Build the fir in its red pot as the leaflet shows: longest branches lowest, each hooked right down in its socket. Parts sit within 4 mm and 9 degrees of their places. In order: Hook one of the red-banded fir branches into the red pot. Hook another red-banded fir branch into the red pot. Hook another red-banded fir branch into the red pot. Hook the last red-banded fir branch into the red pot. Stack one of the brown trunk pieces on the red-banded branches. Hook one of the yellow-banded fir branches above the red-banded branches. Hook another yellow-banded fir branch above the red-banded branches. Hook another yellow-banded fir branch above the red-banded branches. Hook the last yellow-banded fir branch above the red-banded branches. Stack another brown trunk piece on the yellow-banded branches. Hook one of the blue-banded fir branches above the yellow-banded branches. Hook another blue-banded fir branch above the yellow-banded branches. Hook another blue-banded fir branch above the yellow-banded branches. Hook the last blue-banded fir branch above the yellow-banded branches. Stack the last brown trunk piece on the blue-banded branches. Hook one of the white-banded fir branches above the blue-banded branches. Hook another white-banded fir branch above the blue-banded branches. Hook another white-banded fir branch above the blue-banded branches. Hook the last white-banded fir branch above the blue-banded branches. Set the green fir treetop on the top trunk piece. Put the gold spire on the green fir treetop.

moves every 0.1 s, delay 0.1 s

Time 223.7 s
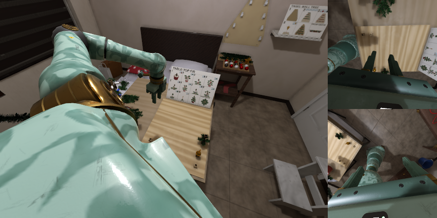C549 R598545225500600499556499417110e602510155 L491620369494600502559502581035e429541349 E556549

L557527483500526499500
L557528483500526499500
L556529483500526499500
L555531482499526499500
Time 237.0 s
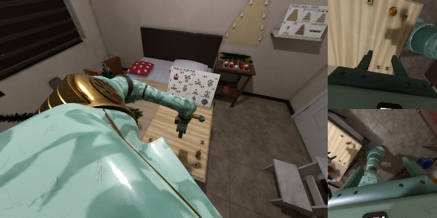C549 R598545225500600499556499417110e602510155 L526657338499600499466499406054e459580347 E556549

L545540476
L540538478
L535534481
L525527487
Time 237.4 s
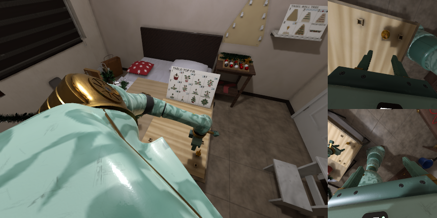C549 R598545225500600499556499417110e602510155 L545674328499600499466499406054e479593335 E556549

L515519493
L506511498
L501504500
hold
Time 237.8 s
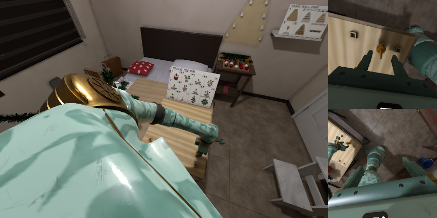C549 R598545225500600499556499417110e602510155 L553683323499600500466499406054e488597328 E556549

L500500501500500499500
hold
hold
L500503501
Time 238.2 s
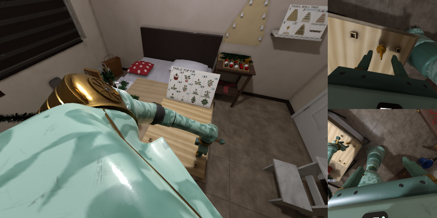C549 R598545225500600499556499417110e602510155 L553684323500600500466500406054e488597328 E556549

L501508501
L502513501
L502518501
L501520501
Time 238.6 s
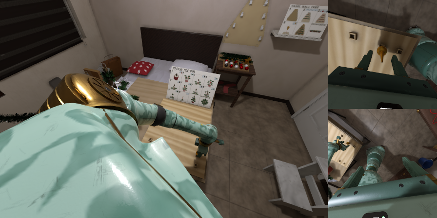C549 R598545225500600499555499417110e602510155 L554687324500600499466499406054e490598326 E556549

L500518501501500499500
L500514500
L499511500
L500507500
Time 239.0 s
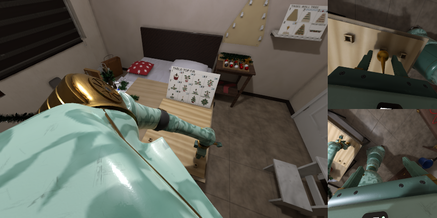C549 R598545225500600499555499417110e602510155 L554695324500600500466500406054e493600322 E556549

L500503500
hold
L499500500500500500460
L499500500500500500460
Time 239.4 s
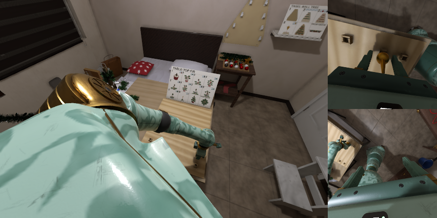C549 R598545225500600499556499417110e602510155 L554697324500600500466500406054e494600320 E556549

L500499500500500500460
L500499500500500500468
hold
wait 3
L500493500
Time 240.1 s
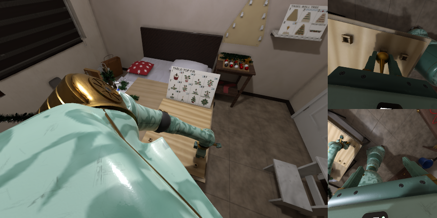C549 R598545225500600499556499417110e602510155 L554697324500600500466500406032e494600320 E556549

L499484500
L497473501
L494465503
L486456507
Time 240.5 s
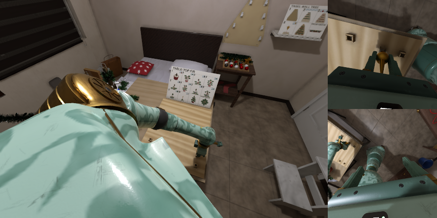C549 R598545225500600499556499417110e602510155 L553690324501600500466501406032e490599324 E556549

L477450512e468480534
L470449516
L465451518
L462453520
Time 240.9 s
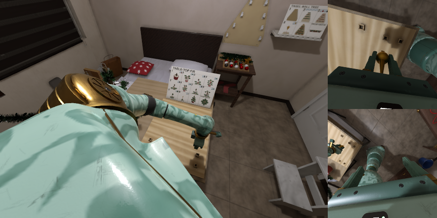C549 R598545225500600499555499417110e602510155 L545670329501600501466501406032e477591338 E556549

L461454521
L460456522
L458457523
L457459523500500501500
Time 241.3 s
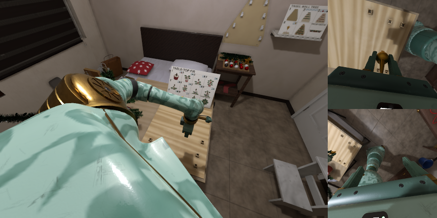C549 R598545225500600499555499417110e602510155 L529650338501600501466501406032e459577348 E556549

L457460523
L456460524
L456461524
L455462524500499500500
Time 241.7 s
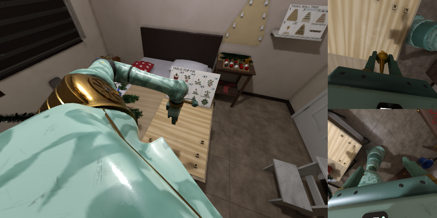C549 R598545225500600499555499417110e602510155 L511633348501600501466501406032e441558351 E556549

L455463525
L455463526
L454463526
L454464525e473454473
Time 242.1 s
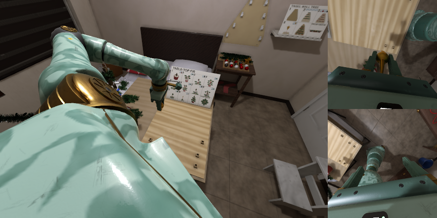C549 R598545225500600499555499417110e602510155 L492617358501600501467502406032e425534346 E556549

L454465525501500500500e477461471
L454465526e478469470
L453466526
L453466526
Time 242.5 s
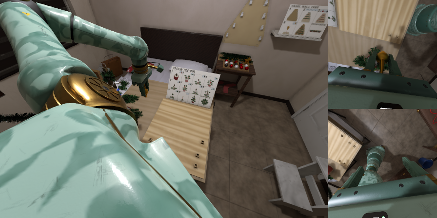C549 R598545225500600499555499417110e602510155 L472601369501600502467502406032e415517334 E556549

L453467527
L453468527501499500500
L452469527
L452469526
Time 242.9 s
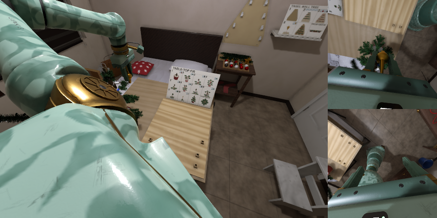C549 R598545225500600499555499417110e602510155 L451587380502600502467502405032e409510324 E556549

L452471526
L457476524501500501500
L464481521
L474489515
